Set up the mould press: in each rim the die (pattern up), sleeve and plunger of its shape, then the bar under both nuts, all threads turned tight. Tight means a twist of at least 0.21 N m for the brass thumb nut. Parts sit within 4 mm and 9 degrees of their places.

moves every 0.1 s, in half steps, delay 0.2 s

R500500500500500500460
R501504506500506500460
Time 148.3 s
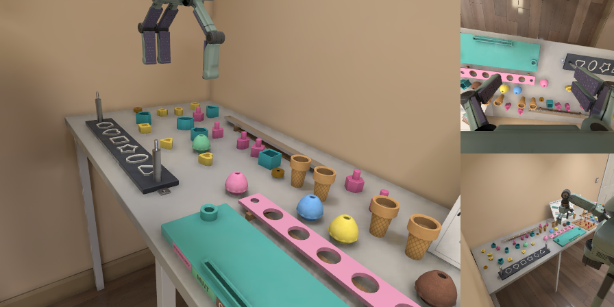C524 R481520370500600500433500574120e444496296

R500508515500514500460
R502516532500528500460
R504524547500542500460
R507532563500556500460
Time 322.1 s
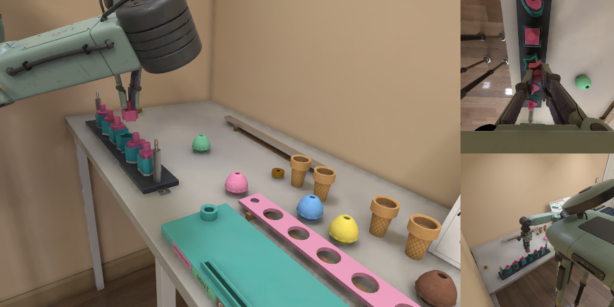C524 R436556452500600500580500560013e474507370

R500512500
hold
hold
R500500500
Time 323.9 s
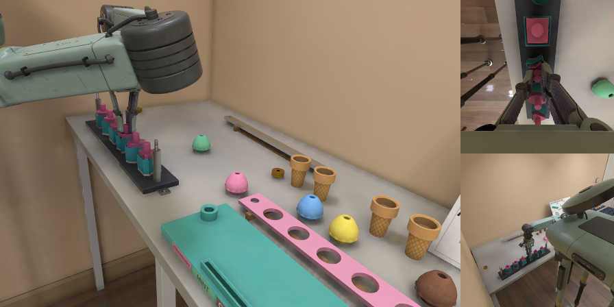C524 R435570449499600500583501556013e475513368

hold
hold
R500492500
R500480500
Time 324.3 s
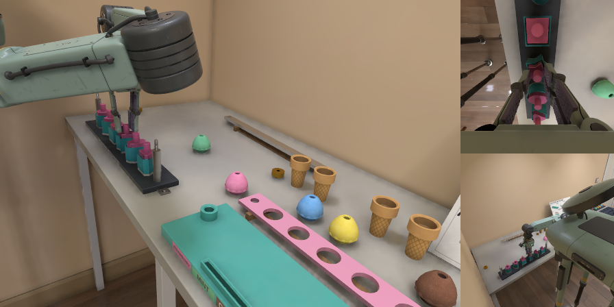C524 R435570449499600500583501556025e475513368

R503464501
R507450503
R526446507500502500519
R555454512
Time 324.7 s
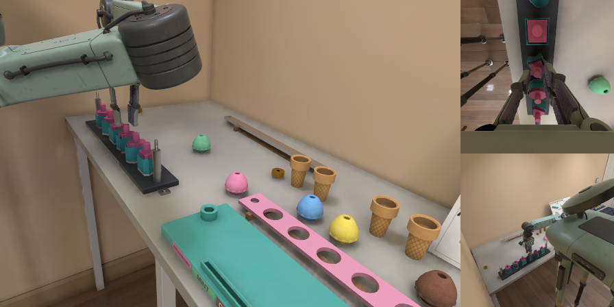C524 R435564449499600500583501556025e475512368

R588466520
R610476525
R619486527
R621494527500502500500e497484507
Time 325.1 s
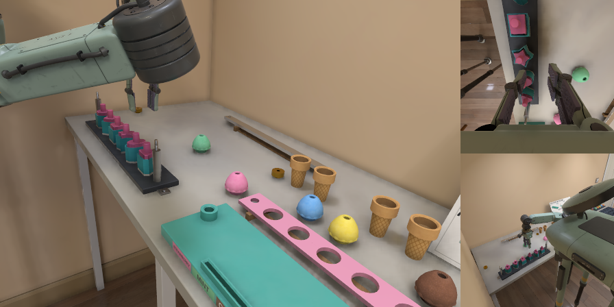C524 R449555452499600500583501556044e474509367

R622498529e497476514
R624500528e503488527
R625502530
R625506530501502497500
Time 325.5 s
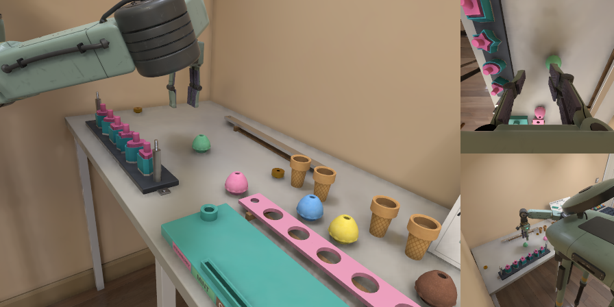C524 R474553458498600499584502555044e474508369

R627506529
R622508529
R625512530
R625516530501502497500
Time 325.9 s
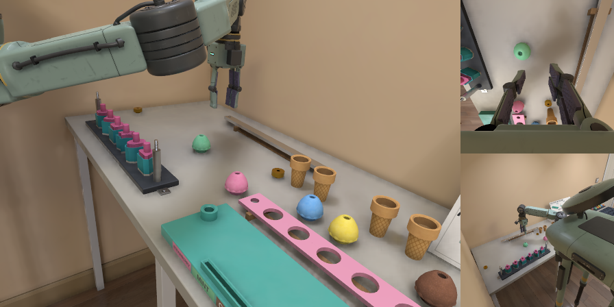C524 R500554464497600499584502554044e476509378

R617522528
R607528527
R585536522
R561542514
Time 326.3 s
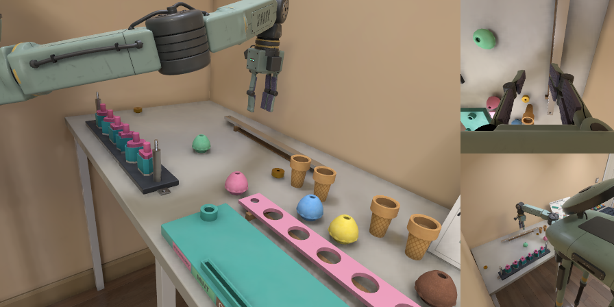C524 R525558470497600500585503553044e477512394

R534540509
R515532505
R504520502
hold
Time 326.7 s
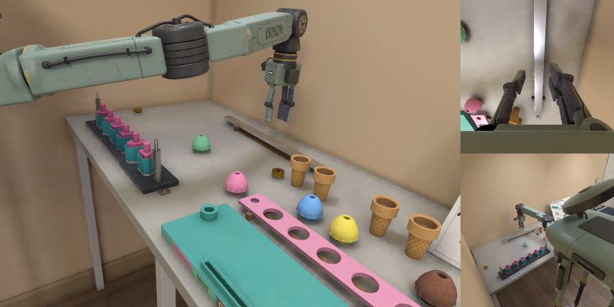C524 R536566472498600500585502553044e476517406

hold
hold
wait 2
R497510507
R492522514
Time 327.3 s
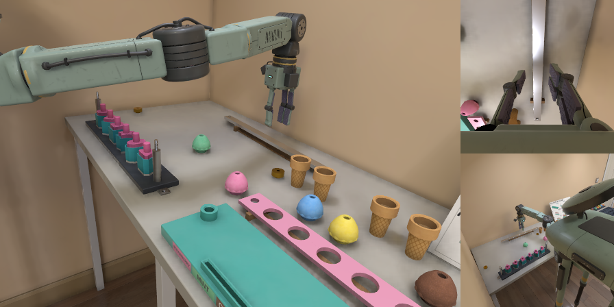C524 R536567472499600500585501553044e477518406

R488540519
R488552519
R492556514
R494552509
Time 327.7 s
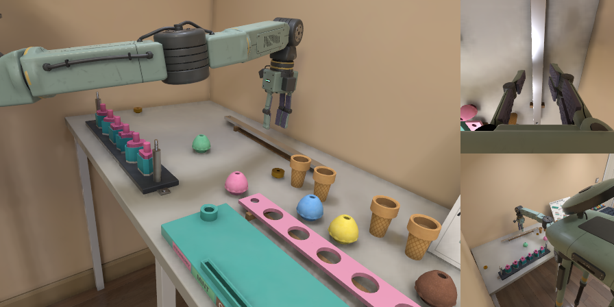C524 R535572475499600500585501553044e477520407

R498536504
R500522500
R500510500
R500506500
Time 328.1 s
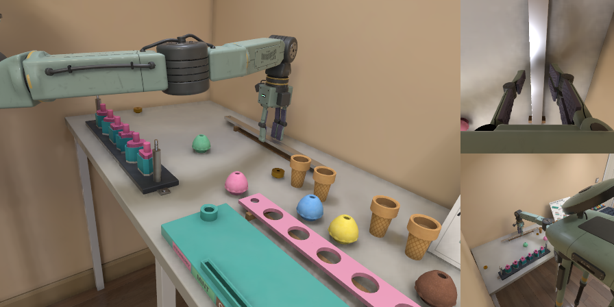C524 R533582477499600500585501553044e477525407

hold
hold
R500500500500500500460
R500500500500500500460
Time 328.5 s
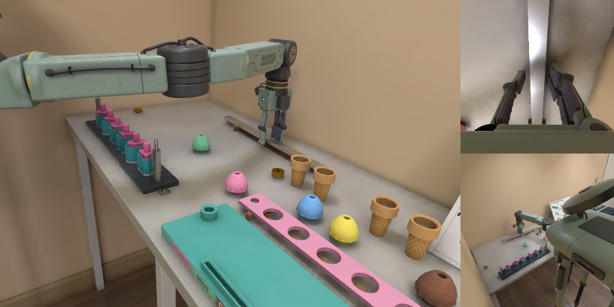C524 R533584477499600500585501553044e477526407

R500500500500500500460
R500500500500500500461
hold
hold
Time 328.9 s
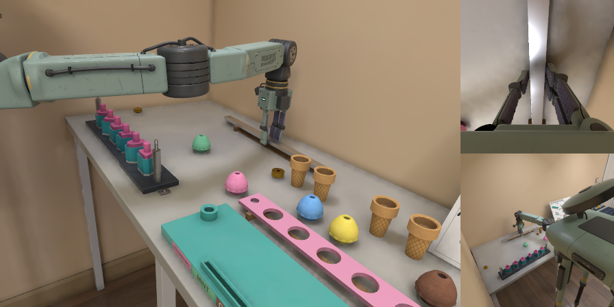C524 R533584477499600500585501553027e477526407

hold
hold
hold
hold
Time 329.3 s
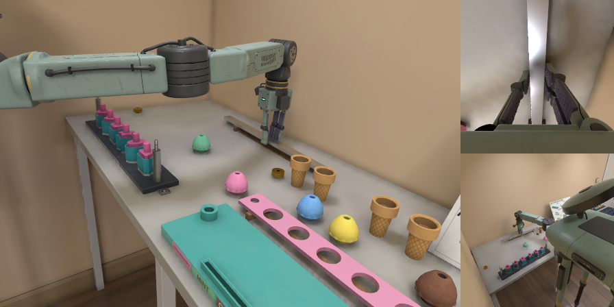C524 R533584477499600500585501553025e477526407

R500486500
R496470500
R485446498
R470430493
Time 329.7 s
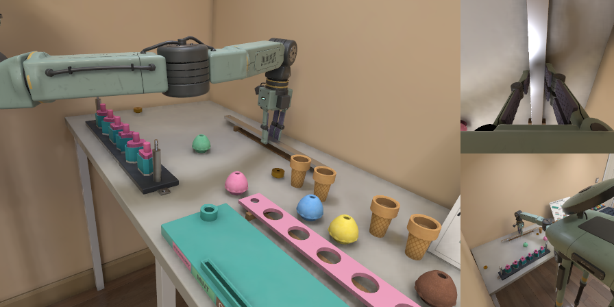C524 R533583477499600500585501553025e477526407

R449424490
R429430488500498500500
R413440486
R406452486
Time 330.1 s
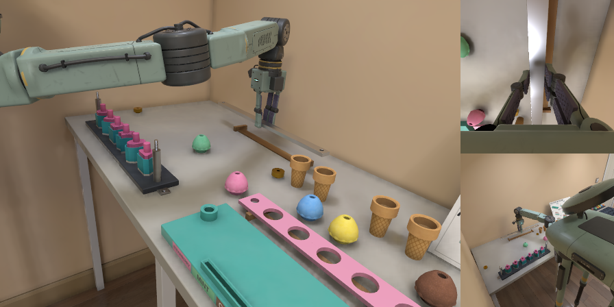C524 R525569475499600500585501553025e478519401

R402462487499498503500
R399470486499496503500
R395476484
R398482484
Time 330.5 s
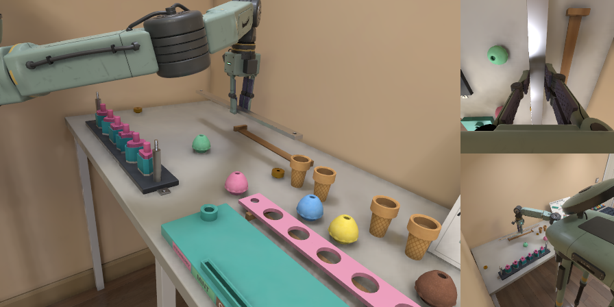C524 R505560473500600500584500554025e477512389

R396486485499498503500
R392486486501496502500
R395490484e497496481
R395492484499498503500
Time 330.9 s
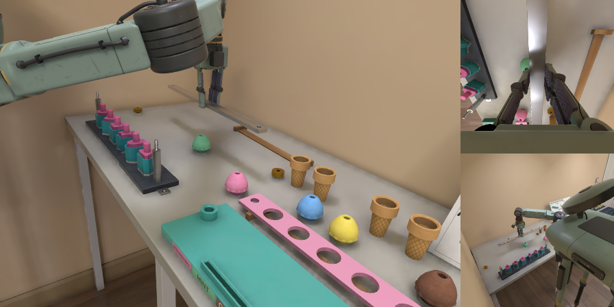C524 R484556469500600500583500556025e476509381

R393494485499496503500
R394494486
R399494486
R403496485499498503500
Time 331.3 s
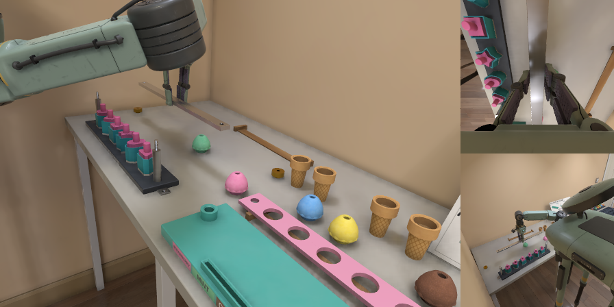C524 R462555466500600500582500557025e475507378

R421496488
R436496493
R457496496500498500500
R472498497500498500500
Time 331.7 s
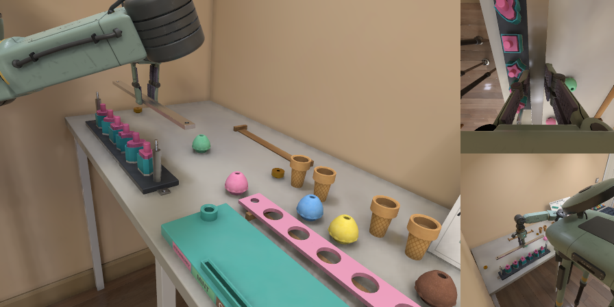C524 R443554463499600500582501558025e474504378

hold
R496498500
hold
hold
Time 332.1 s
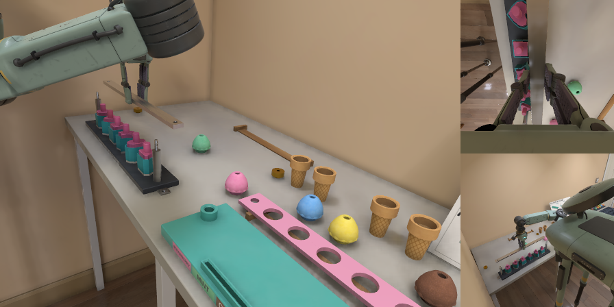C524 R438554462499600500581501559025e474502380

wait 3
R487500491
R477504482500502500500
R467510474
R464514473
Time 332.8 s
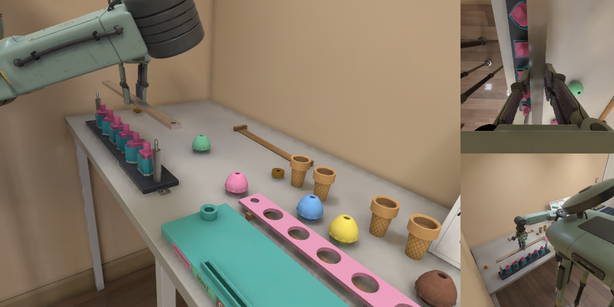C524 R437555462499600500581501559025e474502380

R470518479
R483518487
R491518494498502501500
R496516498
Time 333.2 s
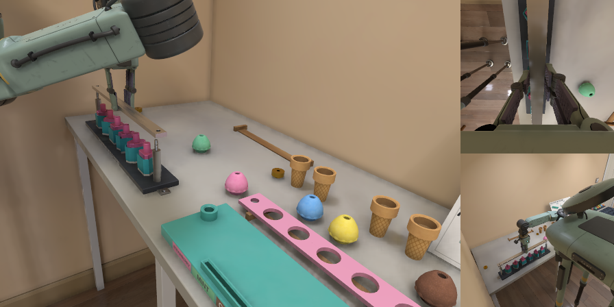C524 R430558457499600500582501558025e474502378

hold
R500502500503500501500
hold
hold
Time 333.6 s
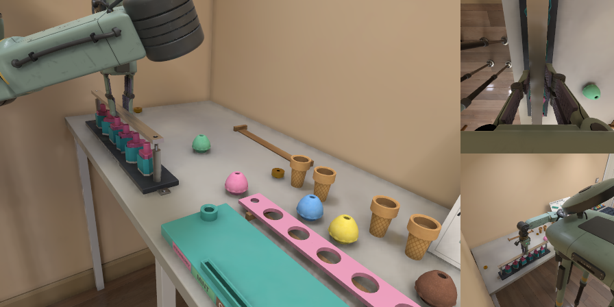C524 R429561456499600499582501557025e474503378

R500508500
R500516500
R500520500
R500516500
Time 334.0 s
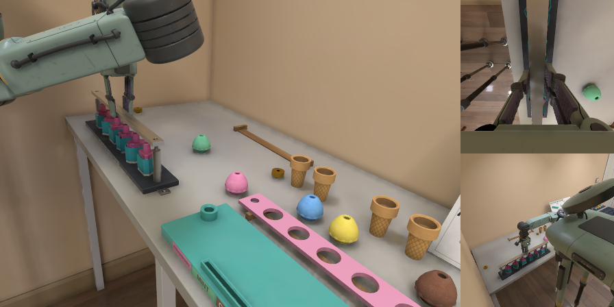C524 R430563456499600500582501557025e474504377

R500510500
hold
hold
R500500500500500500511
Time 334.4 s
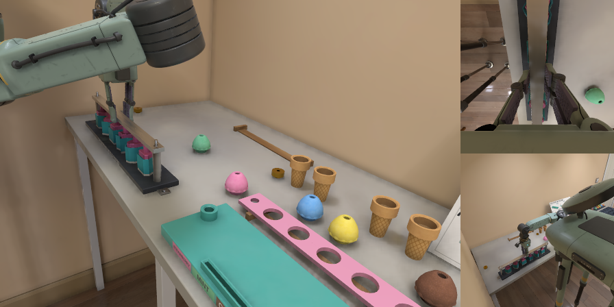C524 R430566456499600500582501557025e475506378

hold
hold
hold
R500498500
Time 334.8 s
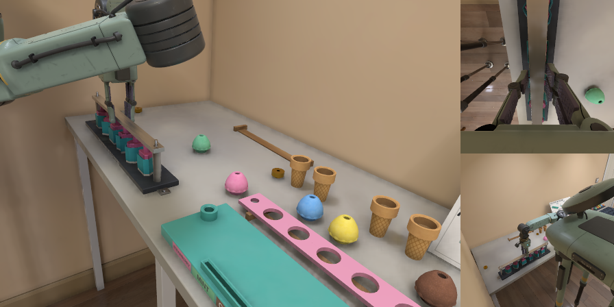C524 R430566456499600500582501557036e475506378

R500486500
R500472500500500500510
R500454507500494500500
R496444517500486500500
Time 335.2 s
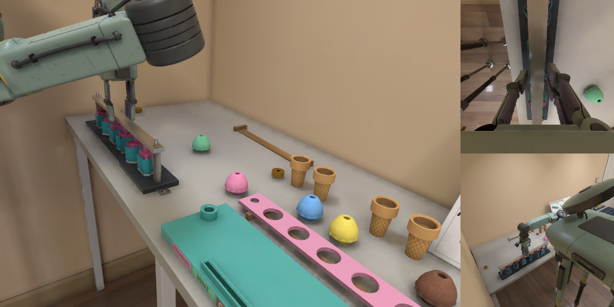C524 R430564456499600500582501557036e475505378

R494450539503466501500
R491464560506448498500
R490476577508432497500
R489486587508424497500
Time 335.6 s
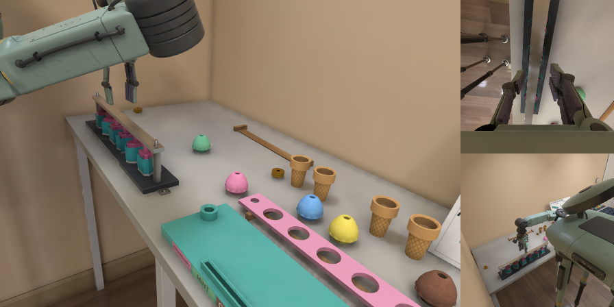C524 R429553462499600502571500570046e474502381

R488494590510422496500
R487498588511422495500
R486500590512420493500
R487502591511420491500
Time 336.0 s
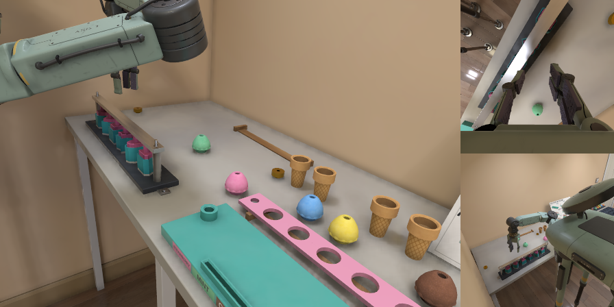C524 R426551480499600507525494597046e475506399

R488502590511422491500
R488502590511422491500
R489502587511424488500
R488504590512422485500
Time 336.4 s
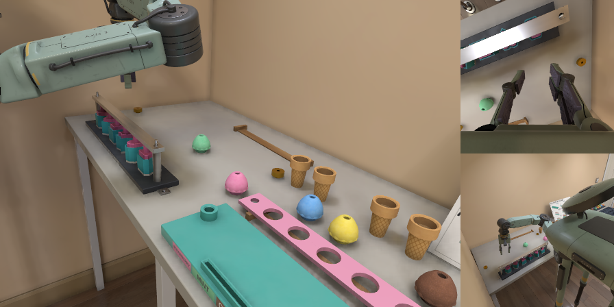C524 R424551499498599513467487594046e473511415

R488508590514422484500
R487510588512424485500
R490512589513424483500
R488518590513424483500
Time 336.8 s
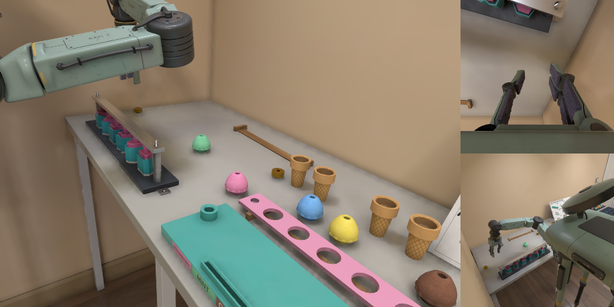C524 R421552517499598519422487561046e468514429

R490526582513430483500
R490534575511436484500
R492540555509454487500
R495546536506470491500
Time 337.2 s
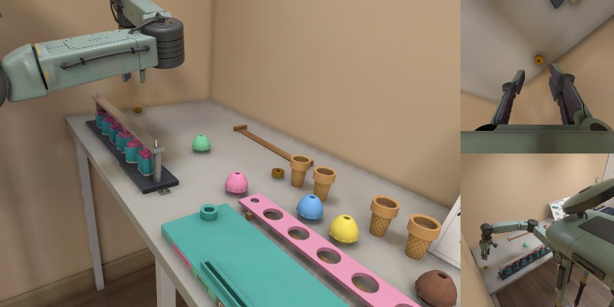C524 R419556535498597526401495511046e462517441

R499540517506484494500
R502528506
R502514499
hold
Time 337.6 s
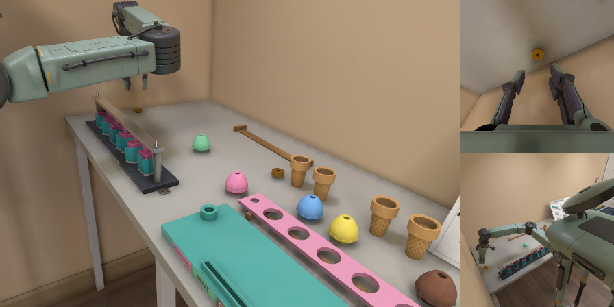C524 R418565542498596529400501491046e459522445

hold
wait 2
R500514500
R498530501
R498548501
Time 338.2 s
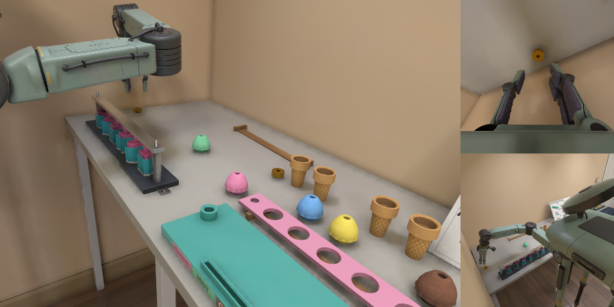C524 R418566542498595530400501491046e459523445

R499552503e502532503
R500544500
R500530500
R500514500
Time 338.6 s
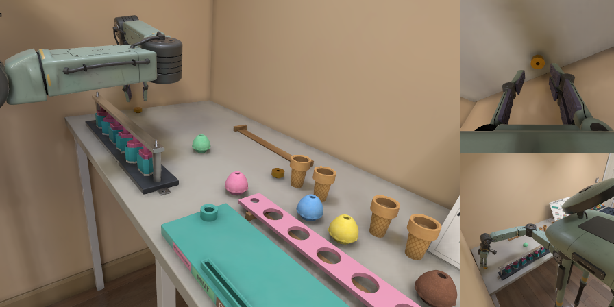C524 R418576542498596529400501492046e460527445

R500504500
hold
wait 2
R500512500
R500524500
